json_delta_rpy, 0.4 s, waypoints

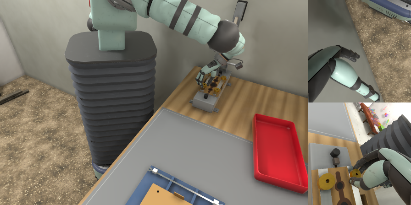R 377 -191 842, 0 0 -100, -100 -2 0, 17, tips 13 25 104, 20 55 105, 5 55 105. L -102 383 500, -68 30 -67, -70 0 71, 81, tips 13 10 103, 18 -89 104, 3 -89 105. Base. Camera -2 -906 1366, 15 75 -64, 98 -17 3

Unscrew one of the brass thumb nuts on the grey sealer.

{"right": {"position": {"x": 0.0, "y": 0.6, "z": 0.5}, "rotation": {"roll": 0.0, "pitch": 0.0, "yaw": -5.4}, "grip": 0.21, "thumb": {"thumb_x": -0.1, "thumb_y": -0.8, "thumb_z": 0.0}, "index": {"index_x": 0.0, "index_y": 1.0, "index_z": -0.1}, "middle": {"middle_x": -0.3, "middle_y": 0.5, "middle_z": -0.1}}, "left": {"position": {"x": -0.3, "y": 0.1, "z": -0.2}, "rotation": {"roll": 0.0, "pitch": -0.1, "yaw": 0.0}}, "base": {"forward": 0.1, "left": 0.0, "turn_left": 0.0}}
